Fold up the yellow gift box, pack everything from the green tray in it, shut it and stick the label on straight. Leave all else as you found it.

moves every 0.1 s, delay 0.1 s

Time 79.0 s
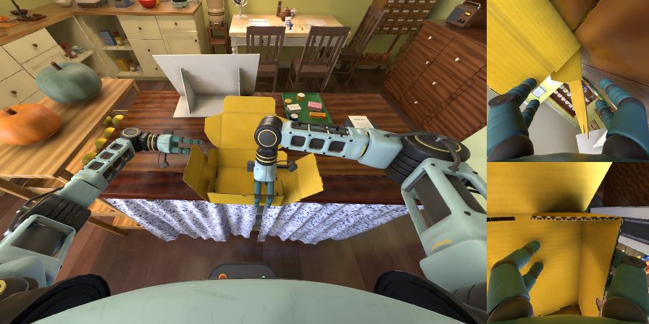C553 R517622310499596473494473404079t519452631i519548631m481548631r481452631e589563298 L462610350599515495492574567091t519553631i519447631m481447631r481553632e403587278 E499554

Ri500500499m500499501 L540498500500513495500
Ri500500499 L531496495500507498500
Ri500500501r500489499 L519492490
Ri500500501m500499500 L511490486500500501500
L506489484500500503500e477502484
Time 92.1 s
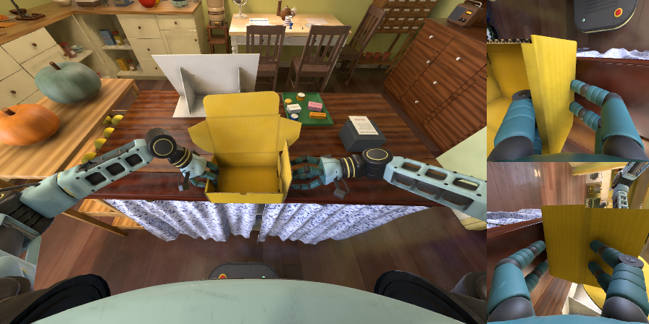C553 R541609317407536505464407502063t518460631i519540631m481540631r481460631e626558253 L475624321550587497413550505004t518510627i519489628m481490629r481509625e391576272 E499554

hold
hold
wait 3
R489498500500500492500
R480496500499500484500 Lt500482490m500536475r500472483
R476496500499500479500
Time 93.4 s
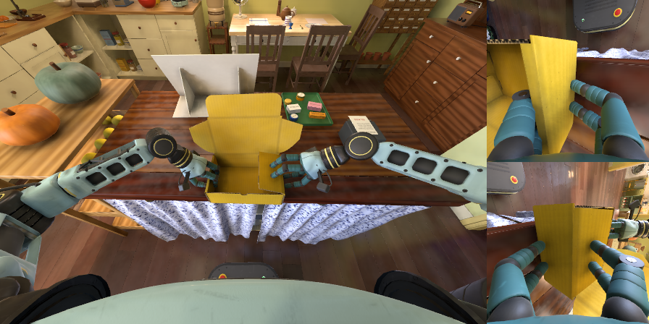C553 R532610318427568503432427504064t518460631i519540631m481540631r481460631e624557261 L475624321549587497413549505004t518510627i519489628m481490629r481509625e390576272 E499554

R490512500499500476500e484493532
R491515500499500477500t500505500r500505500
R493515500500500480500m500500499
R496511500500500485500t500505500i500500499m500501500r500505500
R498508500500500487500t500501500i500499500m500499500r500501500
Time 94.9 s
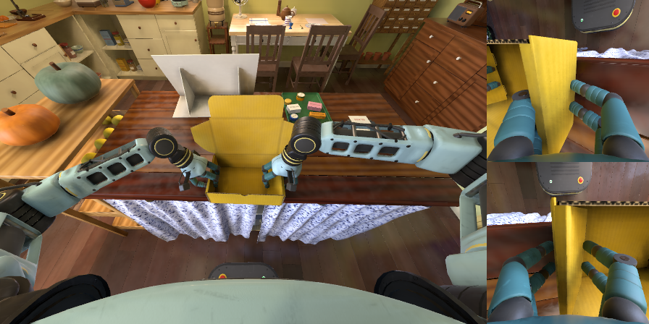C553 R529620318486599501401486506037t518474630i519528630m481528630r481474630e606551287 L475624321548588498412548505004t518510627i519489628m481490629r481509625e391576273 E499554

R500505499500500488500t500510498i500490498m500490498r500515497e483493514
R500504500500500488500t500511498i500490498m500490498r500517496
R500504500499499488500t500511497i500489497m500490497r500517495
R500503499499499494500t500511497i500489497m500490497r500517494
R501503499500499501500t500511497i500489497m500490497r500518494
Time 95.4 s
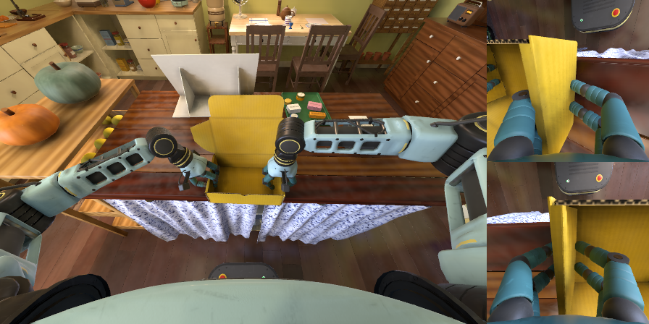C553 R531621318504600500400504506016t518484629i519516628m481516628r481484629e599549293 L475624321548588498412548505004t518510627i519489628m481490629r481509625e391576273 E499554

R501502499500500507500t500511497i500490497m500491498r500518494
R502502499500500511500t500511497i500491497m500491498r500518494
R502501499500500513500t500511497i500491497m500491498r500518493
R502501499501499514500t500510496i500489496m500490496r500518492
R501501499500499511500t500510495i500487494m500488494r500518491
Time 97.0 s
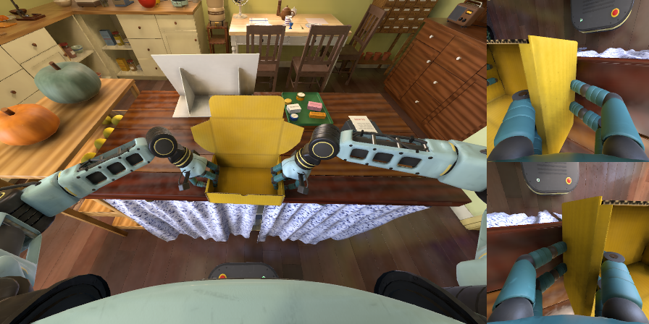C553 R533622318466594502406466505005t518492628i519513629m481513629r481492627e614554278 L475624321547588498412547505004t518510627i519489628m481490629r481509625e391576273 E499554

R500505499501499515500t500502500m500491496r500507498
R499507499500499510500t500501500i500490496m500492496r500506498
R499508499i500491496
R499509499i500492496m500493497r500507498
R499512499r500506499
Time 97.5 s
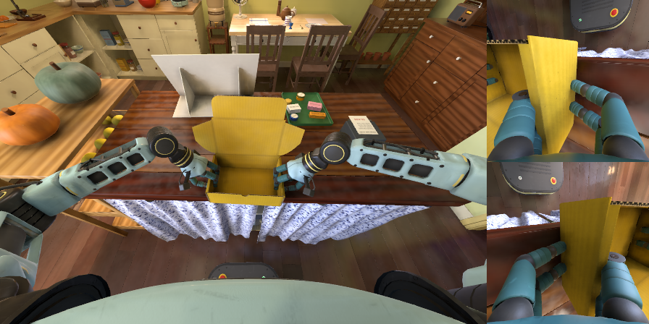C553 R533624318452588502412452504007t518491628i519514629m481514629r481491627e618556272 L475624322546589498412546505005t518510627i519489628m481490629r481509625e391576273 E499554

R499514499r500507498
Ri500491497
hold
R498513499
hold
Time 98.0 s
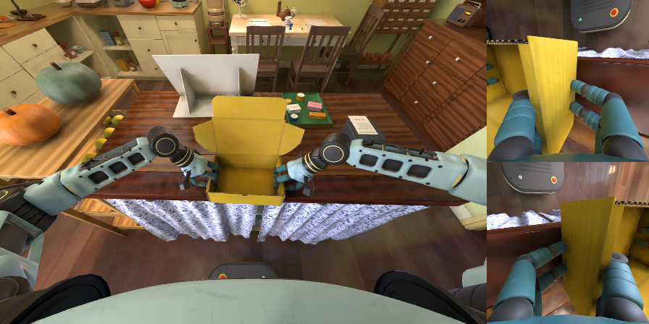C553 R534624319452588503412452504007t518492627i519515629m481515629r481492626e618557273 L475624322546589498412546505005t518510627i519489628m481490629r481509625e392576274 E499554

hold
R499506499500500502500 L499499501500500498500
R498500499500500501500 L496495502500500499500
R493496500500499501500 L488494502500499499500
R485494502500498501500e493497511 L478494501500498498500
R477494502500498501500i500491497e487498518 L470496499
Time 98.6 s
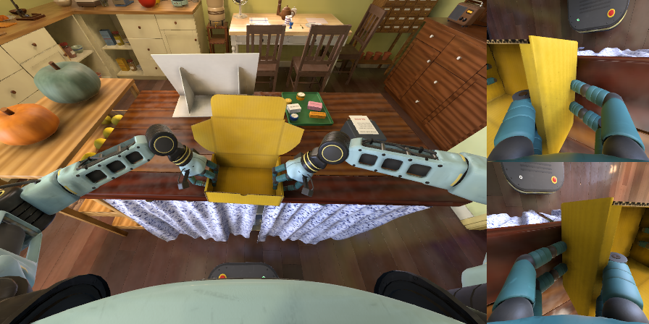C553 R532623318453588503412453504008t518491628i519516629m481515629r481492627e618556272 L473623322544590498410544505004t518510627i519489628m481490629r481509625e391575273 E499554

R471496502500497501500e484498522 L467497498500498497500
R469498503 L466499499500497498500
R468499504501497502500 L467499500500497498500
R467500505501497502500 L468499500501497498500
R468500504501497502500 L470499500
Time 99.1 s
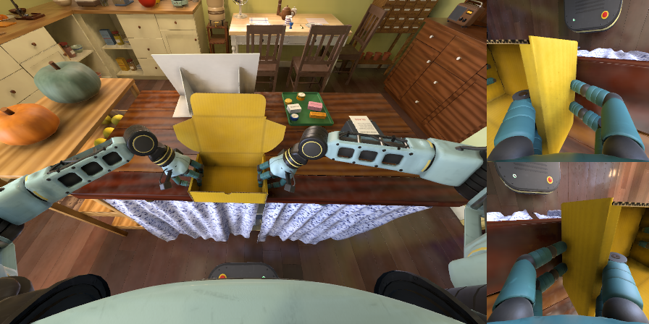C553 R519622320454589501411454501008t518491628i519515629m481514629r481492628e611556282 L460622321545590499411545501004t518510627i519490628m481490629r481509625e385571266 E499554

R477500502 L479499499
Rm500493497 L490499499500499498500
L498499499
Ri500492497
hold
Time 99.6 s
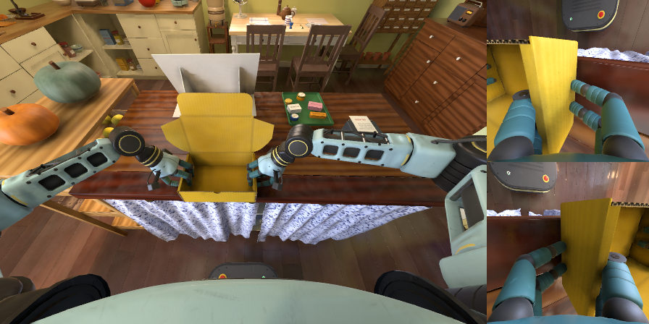C553 R512622321453589500411453499008t518491628i519515629m481514629r481491628e605557288 L453622321545589501411545500004t518510627i519490628m481490629r481509625e382568261 E499554

R500500499500499501500
hold
L501499498
L501498497
hold
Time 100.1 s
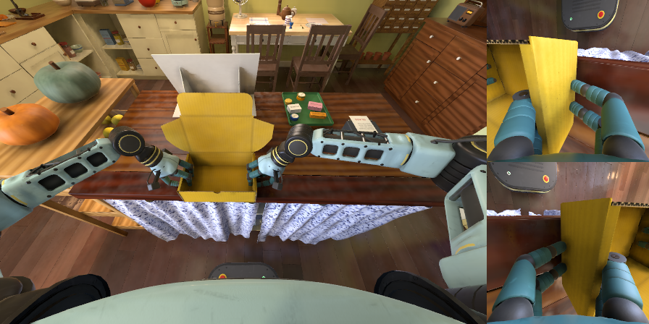C553 R512622321454589500411454499008t518491628i519515629m481514629r481491628e604557288 L453622321545590501410545500004t518510627i519490628m481490629r481509625e381568261 E499554

Rr500508497
hold
hold
B504498498
B513494492
B523489487
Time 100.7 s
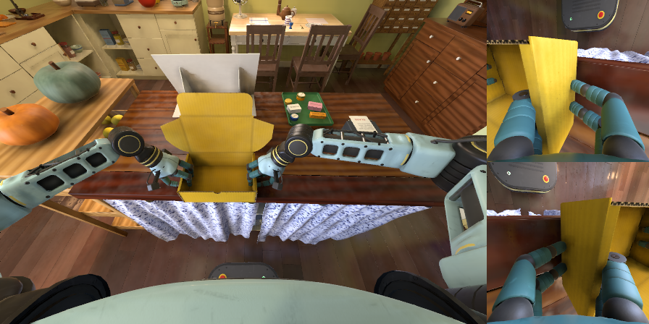C553 R512622321454589500411454498007t518491628i519515629m481514629r481491628e605557288 L453622321545590501410545500004t518510627i519490628m481490629r481509626e382568261 E499554

B527487485
B522490488
hold
hold
hold
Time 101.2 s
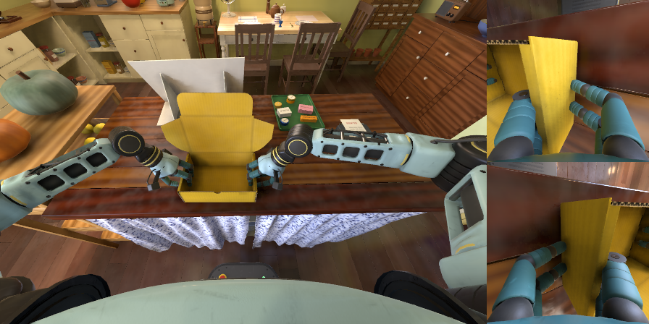C554 R511623320453588499412453499007t518491628i519515629m481514629r481491628e603557284 L452622320544590500410544499004t518510627i519490628m481490629r481509626e380567257 E499554

hold
hold
L503501504
hold
hold
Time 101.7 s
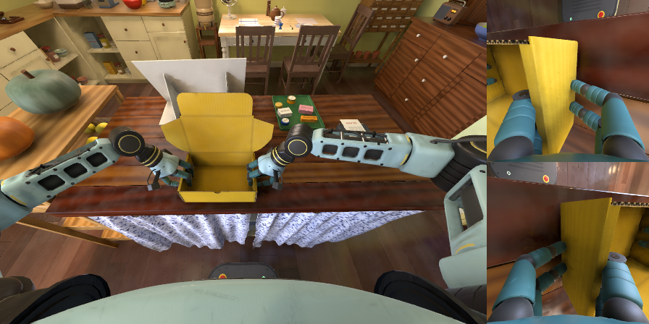C553 R512622321453589500411453499007t518491628i519515629m481514629r481491628e604557287 L453622321544590500410544500004t518510627i519490628m481490629r481509626e381568260 E499554

hold
hold
hold
R501505500500500500500 L501505500500500500500
R501510499r500509496 L500510499
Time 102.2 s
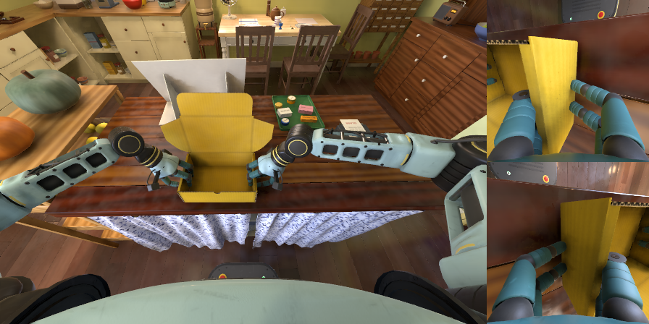C553 R512622321453589500411453498007t518491628i519515629m481514629r481491628e604557288 L453622321544590501410544500004t518510627i519490628m481490629r481509626e381568261 E499554

R501514498 L500514498
R500514498t500501500i500494498m500495498r500506498 L500514498t501486493i500524486m500529482r500478487
R500515499i500498499m500498499r500501500 L500514498t500495498i500509496m500511495r500492497
R500514499t500498500i500501500m500500501r500498501 Lt500502501i500499500m500499500r500502501
Rt500496500i500502500m500502500r500495501 Lt500504501i500498500m500498500r500504501
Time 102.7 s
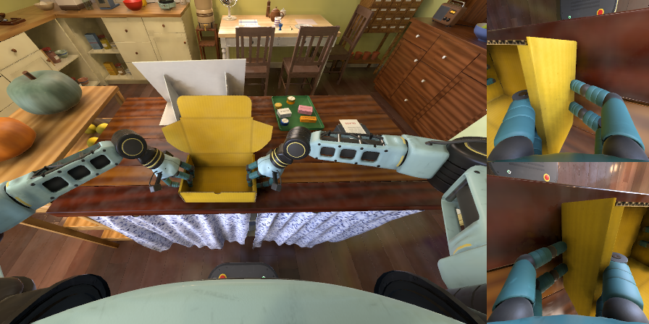C553 R512625323454589501411454499009t518491628i519516629m481516629r481493626e603558290 L453625322544590502410544500005t519509626i519489629m481489630r481508625e381569262 E499554

Rt500495500i500501500m500502500r500495501 Lt500505501i500498500m500498500r500505502
Rr500496501
Rm500498500 Lt500502500
Rt500498501i500496500m500496500 L499508500m500503499r500501500
Rt500497502i500495500 Lm500504499r500501500
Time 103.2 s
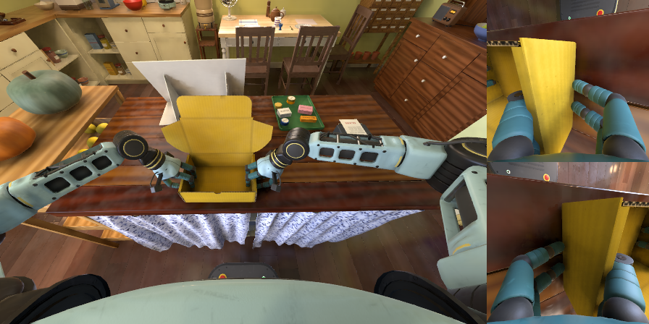C553 R511625322454589500411454498019t518488627i519523629m481522630r481487628e603559290 L453626322544590501410544500014t518513627i519483629m481482630r481513626e382569262 E499554

Rm500495500 Lt500502501i500503499r500501500
Ri500494500m500494500 Lm500505499
Rt500496501i500493499m500494499 Li500504499
Rm500494499 Lt500503501m500505499
Rt500496502i500493499m500494499 Lm500506499
Rt500496502
Rt500495502 Li500504499
R502507499500500499500t500491502i500497500m500497499r500496501 L499506500499500501500t500504502i500503500
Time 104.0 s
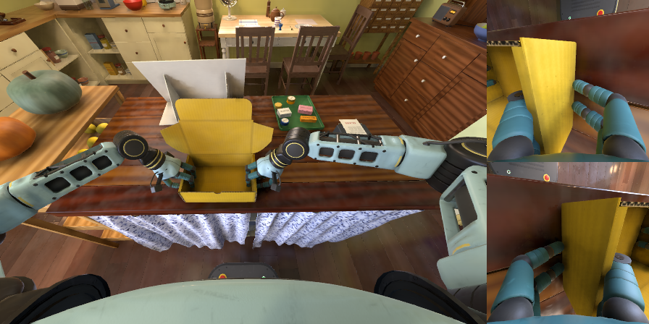C553 R511625322454589500411454498016t518487628i519520629m481519630r481487628e603559290 L453626322544590501410544500014t518514627i519484629m481485630r481514626e382569262 E499554

R502498500499500493500t500487503i500499501m500500501r500494502 L499496500499500506500
R502486501499501487500t500484504i500501502m500502501r500492503 L499485501499500513500t499504502i500502500
R501475501500501482500t500484504i500503502m500503502r500492503 L499474502499500517500t499503501m500502500r500499500
R500466500501501479500i500504501m500504501 L500465501500499520500t500498499i500499500m500501500r500498500
R498461498501500477500t500502500 L502461498500499523500i500498500m500499500
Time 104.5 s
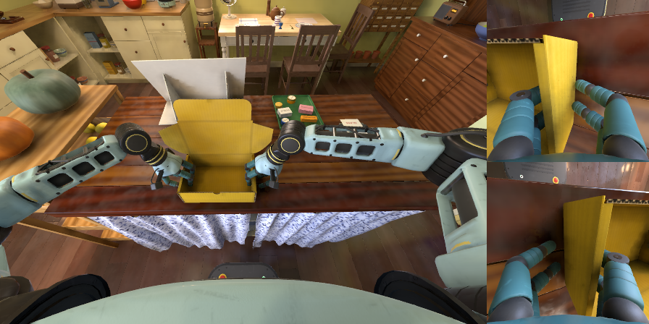C553 R512621322466594499406466500031t518473632i519521631m481520631r481480630e600554291 L453621321533595500405533500015t518518629i519487629m481488629r481514626e383569264 E499554

R498460498501500476500t500506499i500501500e461466520 L503461498500500524500m500497500
R505465499500500479500e470468513 L495466499500500521500t500498499
R514474500500500483500 L487474500500500516500i500499500r500499499
R514489499500501490500t500502500 L488489499500500510500t500502501i500496501m500494501r500502501
R508502498 L493502498t500505503i500495502m500493501r500506503
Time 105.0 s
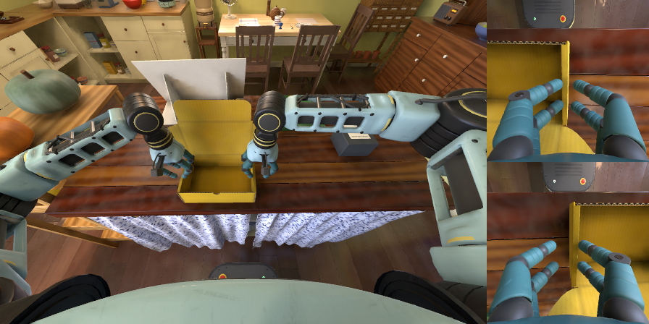C553 R514606322497600500400497499031t518476631i519523631m481523631r481477631e588542298 L451607321502600500400502499014t518515627i519485629m481485629r481512626e389566275 E499554

R503511498 L498511498t500506503i500494502r500508504
R501514499 L500513499t500505502m500495501r500508503
R502513499 L500511500t501504501i500496501r500506502
Ri500502501 Li500495502m500496502
Li500494502m500495502
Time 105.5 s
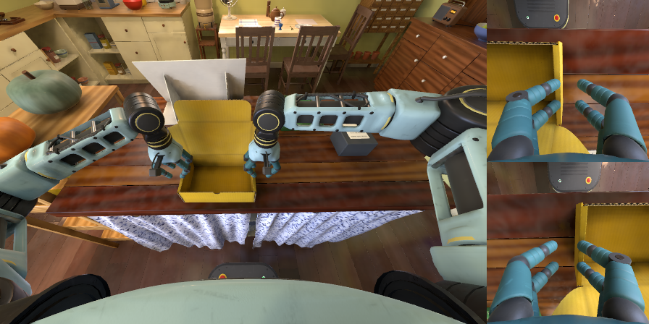C553 R516607322500600501400500500027t518477631i519521630m481521630r481477631e588542299 L449608322499600501400499499024t518521630i519482629m481481629r481520630e389566277 E499554

Ri500503502m500503502 Li500493503m500494503
Ri500504503 Li500492503m500493503
Lm500493503
Ri500505503m500504503 Li500492503m500493503
R501509500 L499506500i500491503m500493503
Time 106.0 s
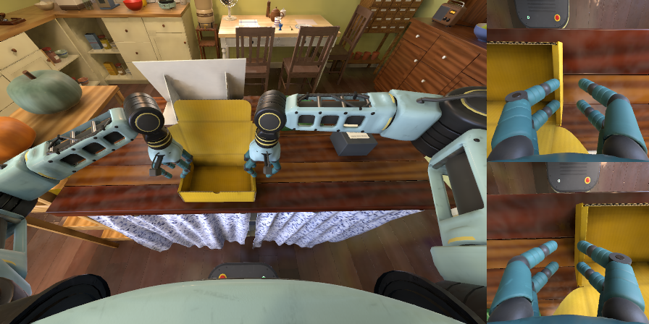C553 R516607323499600501400499500027t518477631i519521630m481521630r481477631e588542299 L449608323499600501400499499026t519523631i519480629m481480630r481522630e389566277 E499554

R501494501i500506503 L498492500i500491504m500492503
R505478501t500506500i500499502m500499502r500505500 L495476498499499502500i500494503m500495502r500501501
R525473503504500498500i500496501m500496501 L482466491500497501500t500496499i500507498m500507498r500493498
R550476501508500499500t500506500i500492499m500493499r500506500 L466463482500494501500t500489497i500522493m500522493r500483495
R569484501510500499500t500503499i500494498m500494498r500504499e557494462 L453468474500492501500t500499501i500504499m500503499r500499501
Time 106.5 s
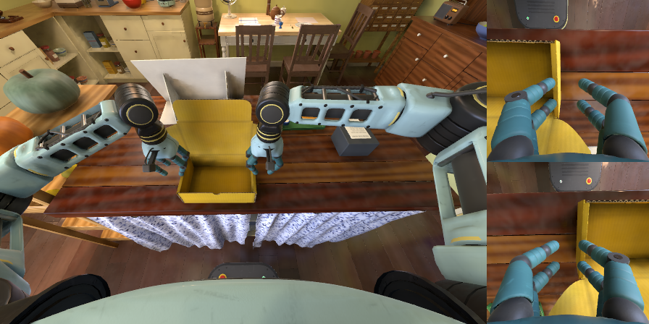C553 R519602322500600501400500500024t518481632i519522632m481522632r481480631e591539295 L446601320499600500400499498031t519522630i519475632m481475632r481522631e388563274 E499554

R576490505511500499500t500506497i500490496m500489496r500509497e557499455 L447472473500492501500m500497501r500504502
R572496519512500499500t500500499i500498500m500498500r500501500e547504457 L444475474500491500500
R563502534513500499500t500499501e534508465 L445478476499492500500r500505501
R546507551513500499500e516507483 L461485483499494500500
R530510562514500499500t500499501 L480493491499497501500
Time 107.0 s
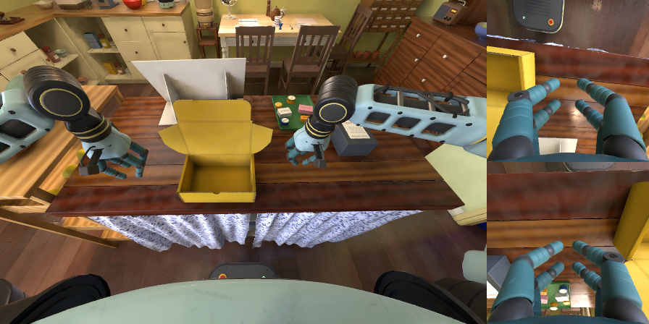C553 R548598329500598518400500500013t518485630i519515631m481515631r481485630e613540279 L423589311499600501401499486025t519521631i519480631m481480631r481520631e376553254 E499554

R519512569514499499500 L494498497
R514514571514499500500
R513514571514499500500
R512514570514499500500e480509521
R512513570515498500500e478509521
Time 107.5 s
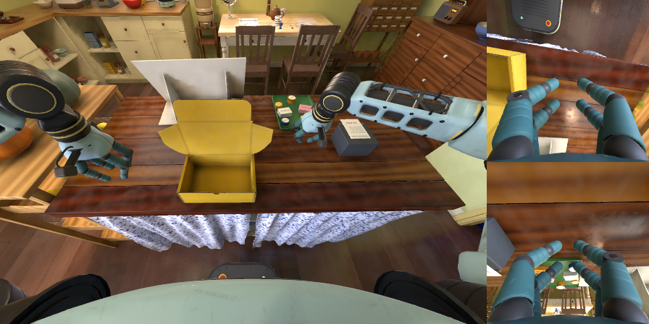C553 R558603358500593536400500499015t518484631i519516631m481516631r481484631e610543283 L419587309498600500401498483025t519521631i519479631m481479631r481521631e375551249 E499554

R511513570515498500500e473511524
R511514570515498500500
R511513566514499500500
R508509546
R505504523506500500500
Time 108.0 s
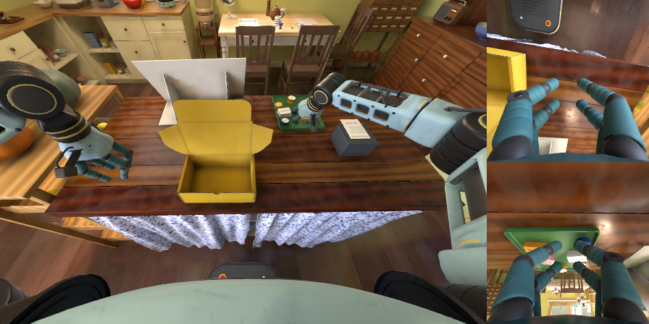C553 R563609390499585553400501497015t518484631i519516631m481516631r481484631e598549293 L419587308498600500401498483025t519521631i519479631m481479631r481521631e375551249 E499554

hold
hold
hold
R502514505
R503527511
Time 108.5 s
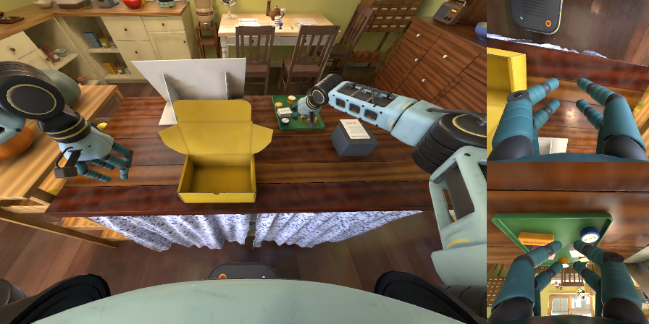C553 R564610396499582557400501497015t518484631i519516631m481516631r481484631e595551295 L419587308498600500401498483025t519521631i519479631m481479631r481521631e375550249 E499554

R503534510
R503531504
R502520492
R501509481
R499502469e524491488
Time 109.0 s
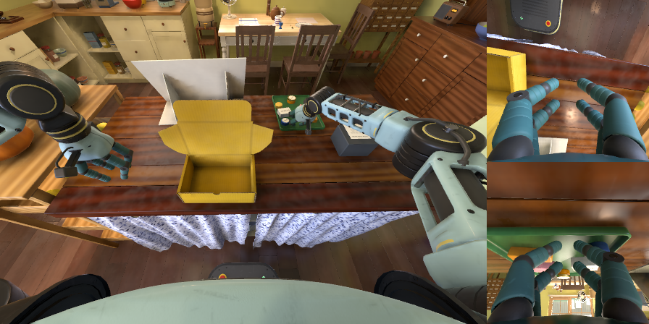C553 R565622398499582557400501497015t518484631i519516631m481516631r481484631e591557296 L419588308498600500401498483025t519521631i519479631m481479631r481521631e375550248 E499554

R497501459
R496502451500500500500i500501500
R495502447
R495502446
R495501446t501500500
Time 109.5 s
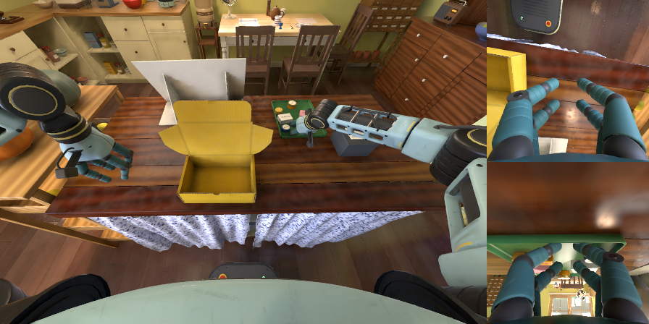C553 R563622382499581558400501497015t518484631i519515631m481516631r481484631e604554289 L419588308498600500401498483025t519521631i519479631m481479631r481521631e375550248 E499554

R495501445i500502500
R495501445
R495501446e519497478
R495501447
R494501447
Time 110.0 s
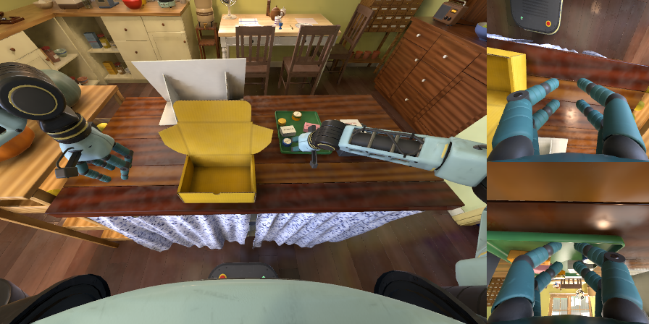C553 R561622359499581558400501497016t519484631i519516631m481516631r481484631e615553278 L419588308498600500401498483025t519521631i519479631m481479631r481521631e375551249 E499554

R494501446
R495501447
R495501446
R495501448
R495501452
